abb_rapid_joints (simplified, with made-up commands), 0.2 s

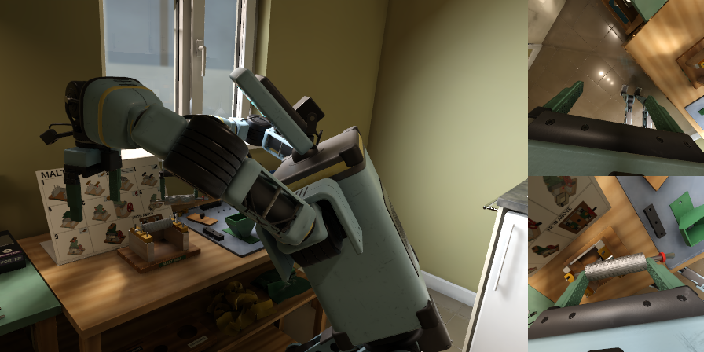R joints 143 29 -104 86 -71 88 110, 562 -149 190, 0 0 -100, -82 -58 0, 100. L joints -1 135 47 86 126 -96 28, 506 351 338, 0 0 -100, 0 -100 0, 110. Torso joints 344. Base. Camera 32 978 627, 20 -94 -28, -97 -23 7
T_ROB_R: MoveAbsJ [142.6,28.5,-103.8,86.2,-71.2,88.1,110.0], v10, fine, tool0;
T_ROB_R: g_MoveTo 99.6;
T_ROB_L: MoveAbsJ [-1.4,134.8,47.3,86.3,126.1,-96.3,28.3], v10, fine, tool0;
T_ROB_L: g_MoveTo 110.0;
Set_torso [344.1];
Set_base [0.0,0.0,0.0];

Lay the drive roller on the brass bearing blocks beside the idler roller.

T_ROB_R: MoveAbsJ [141.3,21.4,-102.4,80.4,-70.8,88.6,102.7], v300, fine, tool0;
T_ROB_R: g_MoveTo 89.6;
T_ROB_L: MoveAbsJ [-1.4,134.6,47.3,86.5,126.0,-96.2,28.4], v10, fine, tool0;
Set_base [-0.1,-0.1,0.0];
